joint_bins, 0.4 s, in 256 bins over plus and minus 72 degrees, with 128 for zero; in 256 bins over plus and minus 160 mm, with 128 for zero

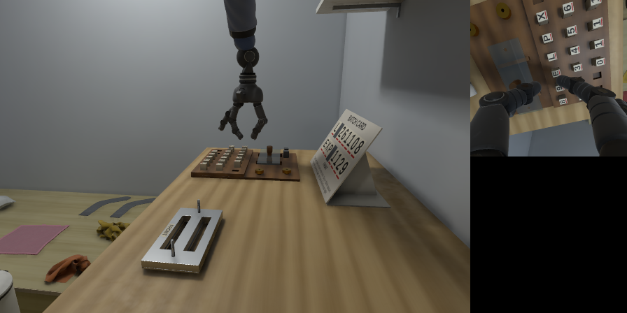R joints 100 60 -131 77 -60 12 35, 759 -689 907, -1 0 -100, 28 96 0, 72, tips 0 -24 177, 15 23 178, -15 118 160. Torso joints 835. Base. Camera -298 -848 1122, 94 19 -27, 19 -98 -1

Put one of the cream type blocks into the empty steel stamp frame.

117 123 141 118 124 127 129 121 128 128 128 128 128 128 128 128 128 126 128 128 128
